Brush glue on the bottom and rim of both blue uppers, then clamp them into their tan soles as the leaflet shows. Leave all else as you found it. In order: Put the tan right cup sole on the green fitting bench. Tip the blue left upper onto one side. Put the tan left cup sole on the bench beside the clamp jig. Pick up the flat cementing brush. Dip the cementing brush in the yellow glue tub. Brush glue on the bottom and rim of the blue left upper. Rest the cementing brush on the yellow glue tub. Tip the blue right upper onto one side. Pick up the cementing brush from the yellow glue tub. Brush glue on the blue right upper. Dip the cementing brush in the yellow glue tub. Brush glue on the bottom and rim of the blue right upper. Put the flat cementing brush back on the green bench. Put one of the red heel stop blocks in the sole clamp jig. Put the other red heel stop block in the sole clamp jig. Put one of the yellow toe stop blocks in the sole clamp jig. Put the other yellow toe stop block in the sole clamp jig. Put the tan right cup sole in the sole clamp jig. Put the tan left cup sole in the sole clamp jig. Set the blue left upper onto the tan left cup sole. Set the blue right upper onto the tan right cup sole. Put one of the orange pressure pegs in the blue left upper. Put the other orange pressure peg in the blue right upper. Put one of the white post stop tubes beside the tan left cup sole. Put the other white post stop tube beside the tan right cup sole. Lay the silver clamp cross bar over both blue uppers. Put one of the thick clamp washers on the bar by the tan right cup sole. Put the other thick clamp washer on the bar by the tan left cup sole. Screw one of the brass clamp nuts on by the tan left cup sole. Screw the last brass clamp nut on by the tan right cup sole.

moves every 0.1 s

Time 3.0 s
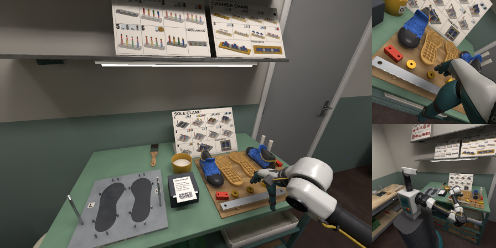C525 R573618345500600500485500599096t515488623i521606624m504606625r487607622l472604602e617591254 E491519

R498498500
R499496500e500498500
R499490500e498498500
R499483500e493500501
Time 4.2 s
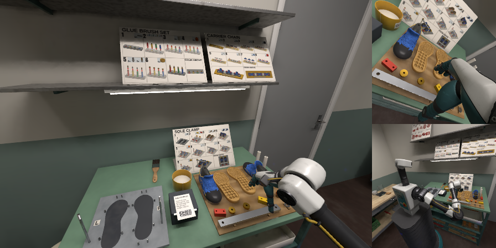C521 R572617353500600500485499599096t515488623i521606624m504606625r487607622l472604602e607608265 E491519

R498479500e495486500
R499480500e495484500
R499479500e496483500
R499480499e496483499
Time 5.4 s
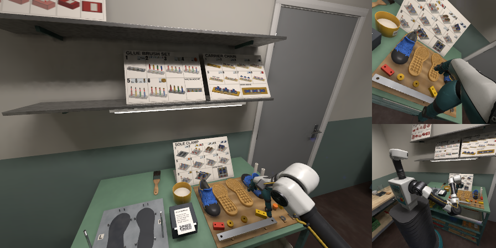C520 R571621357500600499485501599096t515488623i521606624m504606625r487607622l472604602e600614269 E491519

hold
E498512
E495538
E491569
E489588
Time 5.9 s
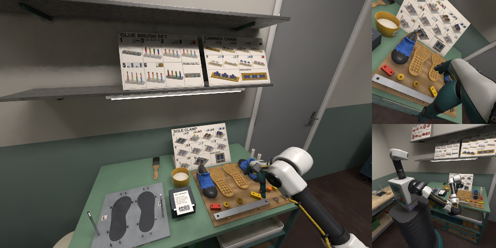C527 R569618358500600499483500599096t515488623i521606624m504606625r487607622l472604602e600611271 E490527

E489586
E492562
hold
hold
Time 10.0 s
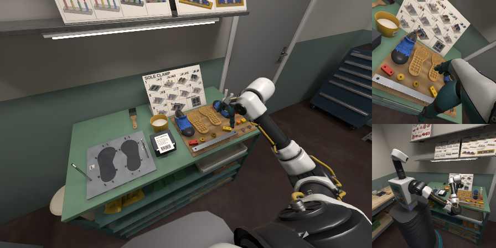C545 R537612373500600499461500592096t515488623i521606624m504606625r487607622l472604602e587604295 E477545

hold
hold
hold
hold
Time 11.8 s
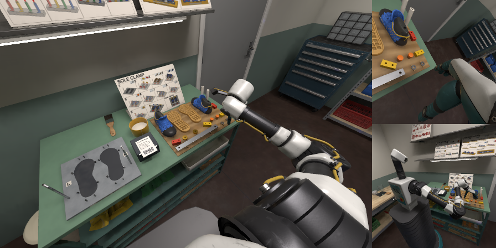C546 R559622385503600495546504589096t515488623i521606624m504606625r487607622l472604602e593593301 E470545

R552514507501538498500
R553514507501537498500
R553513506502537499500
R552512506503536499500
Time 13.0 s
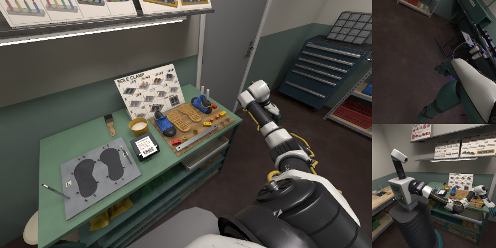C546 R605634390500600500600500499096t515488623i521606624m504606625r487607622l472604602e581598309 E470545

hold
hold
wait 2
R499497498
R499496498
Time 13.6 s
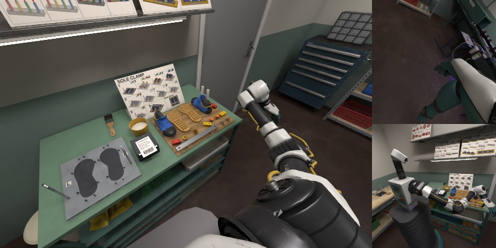C546 R605634390500600500600500499096t515488623i521606624m504606625r487607622l472604602e581599309 E470545

hold
R499498498
hold
hold
B500499502
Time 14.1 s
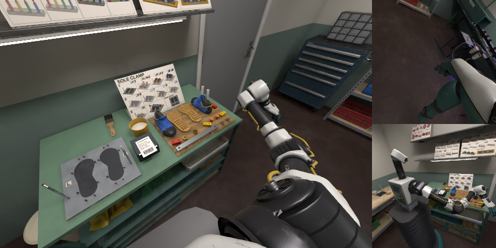C546 R605634390500600500600500499096t515488623i521606624m504606625r487607622l472604602e581598309 E470545

B500497511
B500494524
B499491536
B499487547
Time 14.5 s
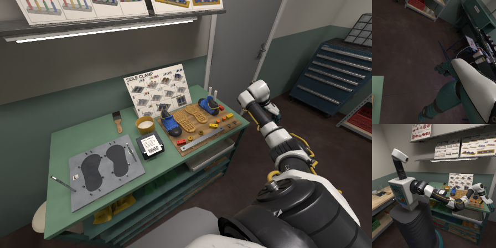C546 R605634390500600500600500499096t515488623i521606624m504606625r487607622l472604602e582598307 E470545

B499484558
B499483566
B500482571
B500480575
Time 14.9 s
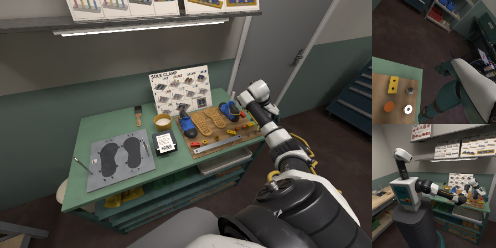C546 R605634390500600500600500499096t515488623i521606624m504606625r487607622l472604602e582598306 E470545

B500480575
B499481574
B499482570
B499483563
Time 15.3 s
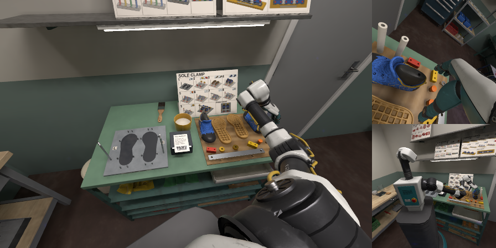C546 R605634390500600500600500499096t515488623i521606624m504606625r487607622l472604602e582599306 E470545

B500485555
B500489543
B500492532
B499495519
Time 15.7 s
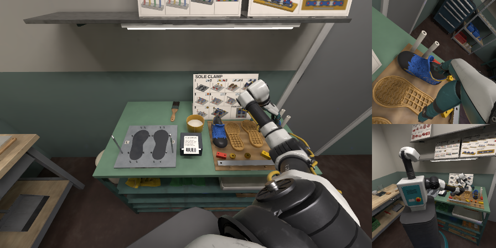C546 R604634389500600500600500499096t515488623i521606624m504606625r487607622l472604602e581598307 E470545

hold
hold
hold
hold
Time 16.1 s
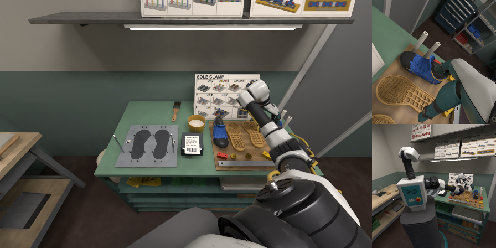C546 R605634390500600500600500499096t515488623i521606624m504606625r487607622l472604602e581599309 E470545

hold
hold
hold
hold
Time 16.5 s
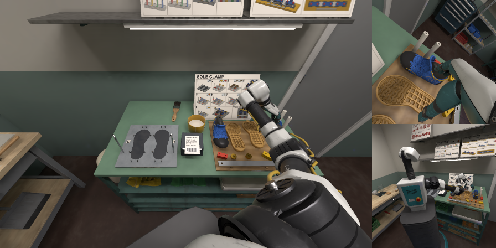C546 R605634390500600500600500499096t515488623i521606624m504606625r487607622l472604602e581598309 E470545

R498509498t500504501i500495501m500495500r500495500l500497502
R497520499
R497525499i500493501m500495500r500495500l500497502
R497521499t500506500i500495500m500495500r500495500l500496502
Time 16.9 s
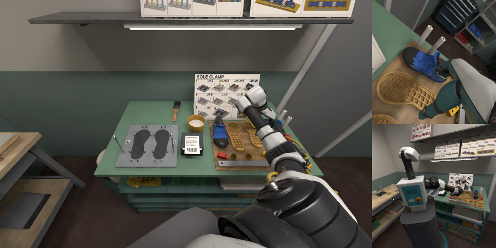C546 R604642390500600500600500499093t515492624i521599626m504601625r488601622l472601604e578602308 E470545

R497513498500499500500t500503501i500499500m500499500l500496502
Rt500510502i500497501m500498500r500497500
Rt500501500i500499500
Rt500509501i500494501m500497500
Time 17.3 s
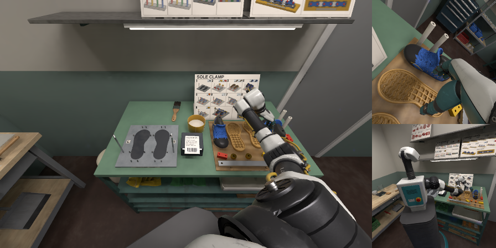C546 R604645390500600500600500500083t515499625i521595626m504598625r488597622l472598606e577603308 E470545

Rt500517501i500491501m500494501
R500504499t501523500i500488501m500493500
R500516499t500492499i500505499m500501500
R499526498t500484498
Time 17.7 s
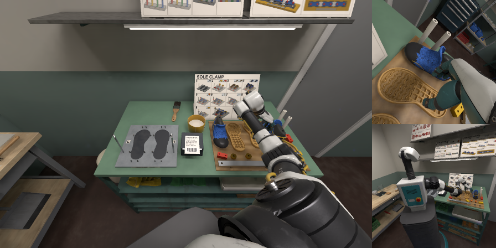C546 R604649390500600500600500500069t515509626i521591627m504594626r488597622l472597606e576604308 E470545

R499530498t499482498m500504500
R499528498
R499525498
R499518498
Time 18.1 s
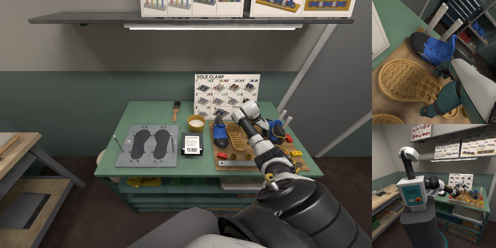C546 R604661389500600500600500500084t515497624i521597626m504597626r488597622l472597606e571608307 E470545

hold
hold
hold
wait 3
R499499499
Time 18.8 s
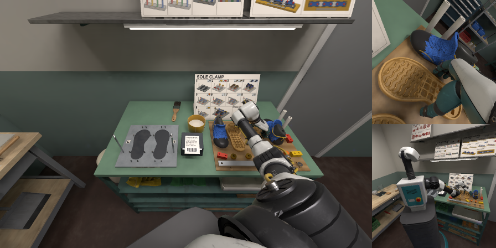C546 R604662389500600500600500500084t515497624i521597626m504597626r488597622l472597606e570609308 E470545

R499501499
R499503499
R500504499
R500504499
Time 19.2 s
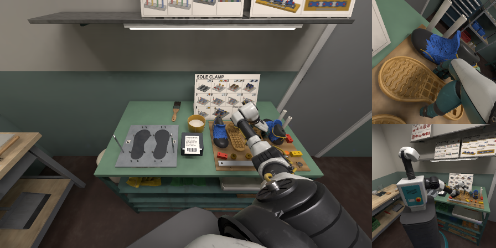C546 R604664390500600500600500500084t515497624i521597626m504596625r488597622l472597606e569609308 E470545

R499504499
R499498498
hold
R500498499
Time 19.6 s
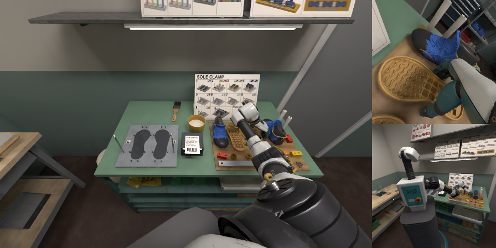C546 R604664389500600500600500500084t515497624i521597626m504597625r488597622l472597606e569609308 E470545

hold
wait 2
R498497499
R498496499
hold
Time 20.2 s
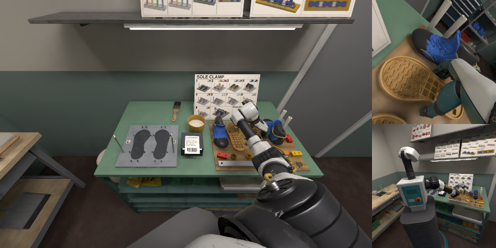C546 R604664390500600500600500500085t515497624i521597626m504597625r488597622l472597606e569609308 E470545

hold
hold
Rt500505500i500496500m500495500r500495500l500498501
hold
Rt500505500i500496500r500495500l501498501
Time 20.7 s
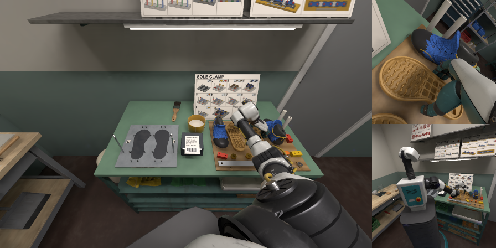C546 R604663390500600500600500500076t515502624i521593626m504593625r488593622l472596607e570609308 E470545

Rt500505500i500496500m500495500r500495500l501496502
Rt500505500i500496500m500495500r500495500
Rt500505500i500496500m500495500r500495500l500496501
Rt500499500i500501500m500495500r500495500l500494501
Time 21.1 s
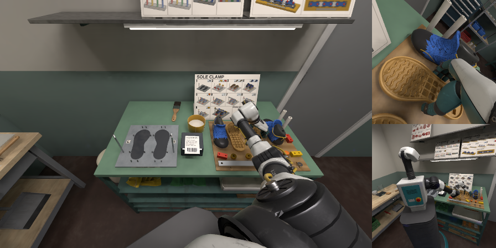C546 R604663389500600500600500500069t515505624i521590625m504588626r488587622l473591608e570609308 E470545

Rt500505500i500498500m500499500
Rt501517499i500492500m500497499
Rt501530497i500486500m500494499r500497500l500499500
Rt501533496i500484500m500492499r500496500
Rt501533495i500482499m500490499l500498500
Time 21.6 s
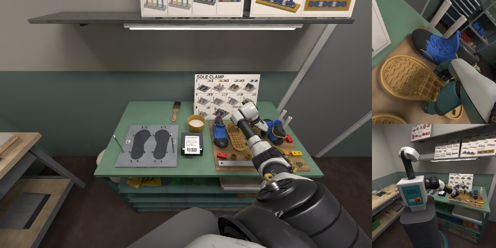C546 R604664389500600500600500500066t516508624i521589625m504587625r488586622l473585609e570609308 E470545

Rt501532495i500481499m500489499l500498500
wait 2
R499486499
R499475499
R498467501501495500500
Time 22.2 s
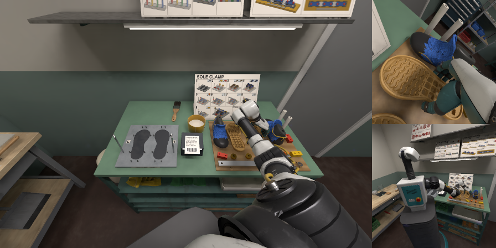C546 R604659390500600500600500500066t516507625i521589625m504587625r488586622l473584609e572608307 E470545

R497468502501489500500
R496467506500481500500
R494468508500475501500
R493466511500471501500
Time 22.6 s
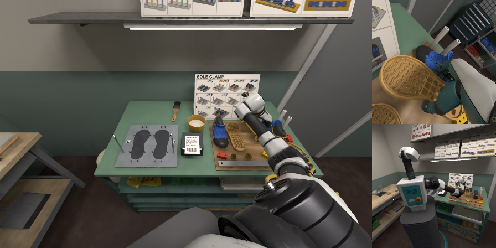C546 R602646392500600501597500525066t516508625i521589625m504587625r488586622l473584609e582603304 E470545

R493466511500470500500
R493469510500473500500t500532495
R493473508500477500500
R495479506500483500500
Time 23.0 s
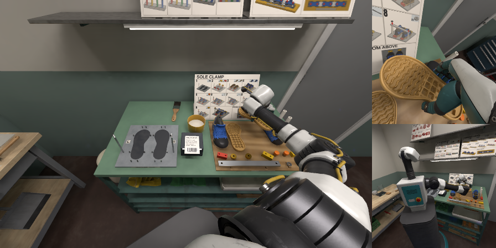C546 R600634397500600500580500560066t515507625i521589625m504587625r488586622l473584609e595588301 E470545

R496485504500489500500
R497492502500494500500
hold
hold
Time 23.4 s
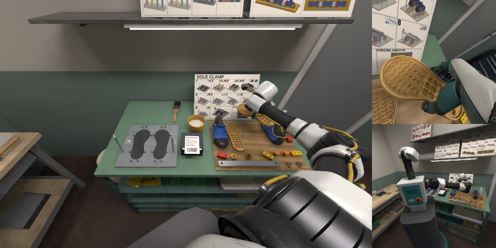C546 R599631398500600500573500568066t515507625i521589625m504587625r488586622l473584609e598582301 E470545

hold
hold
R500497498
R501497498
Rt499532495
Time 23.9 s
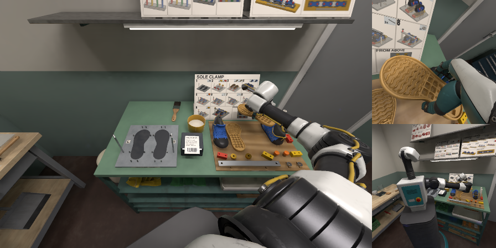C546 R599631398500600500573500568066t515507625i521589625m504587625r488586622l473584609e598581301 E470545

hold
hold
B501503504
B505511517
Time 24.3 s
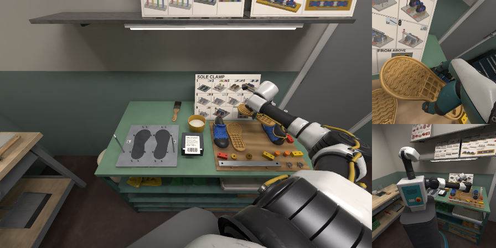C546 R599631398500600500573500568066t514508624i521589625m504587625r487586622l473584609e598581300 E470545

B510523534
B514534549
B516541559
B517544563
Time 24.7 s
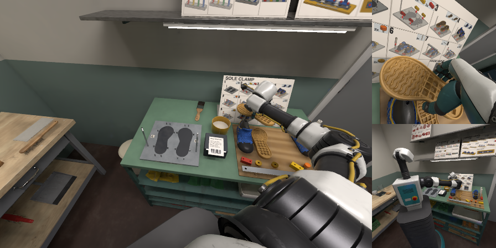C546 R598631398500600500573500568066t514508624i521589625m504587625r487586622l473584609e602581297 E470545

B517543562
B515537554
B512528543
B507517526
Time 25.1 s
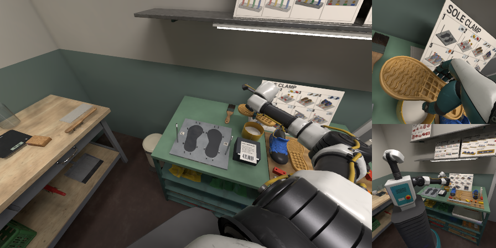C546 R601631398501600500573500568066t514508624i521589625m504587625r487586622l473584609e603581299 E470545

Rt502531495 B504507512
B508503512
B518505523
B529509537
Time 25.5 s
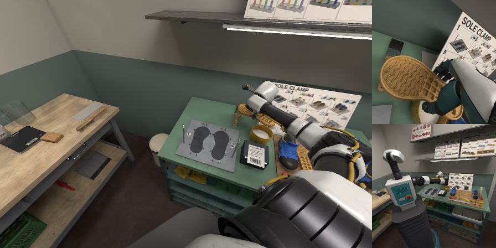C545 R598631399499600500573500568066t515507624i521589625m504587625r487586622l473584609e597581300 E470545

B537513548
B541515555
B542516556
B540515554
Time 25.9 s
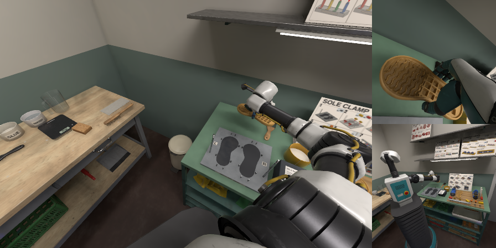C546 R599631398500600500573500568066t515507624i521589625m504587625r487586622l473584609e602581296 E470545

B534512546
B526509536
B517506522
B506502509
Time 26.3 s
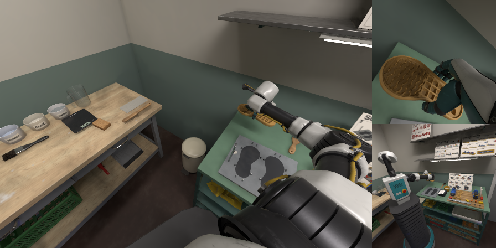C546 R600631398500600499573500568066t515507625i521589625m504587625r487586622l473584609e601580298 E470545

hold
hold
hold
hold
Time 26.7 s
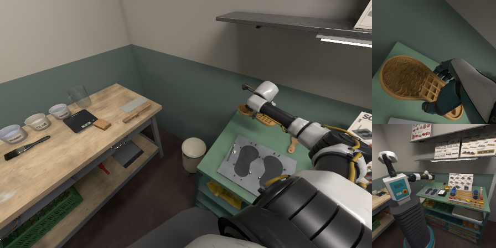C546 R599631398500600500573500568066t515507625i521589625m504587625r487586622l473584609e598581301 E470545

hold
hold
hold
hold
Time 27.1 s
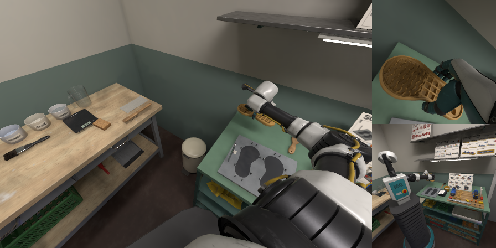C546 R599631398500600500573500568066t515507625i521589625m504587625r487586622l473584609e599581300 E470545

hold
R499512502
R498528508501500501500
R495545513
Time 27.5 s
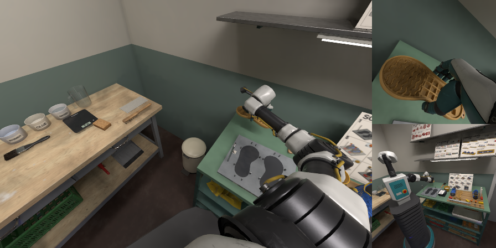C546 R599639401499600501573500568066t515507624i521589625m504587625r487586622l473584609e593591302 E470545

R494552516500501499500
R493551514
R494542509
R497531503
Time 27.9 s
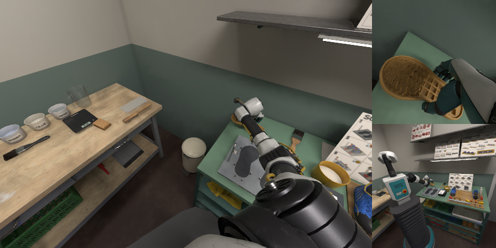C546 R597659406499600500574501568066t515507624i521589625m504587625r487586622l473584609e575606307 E470545

R498523499
R500512498
hold
hold
R499498499
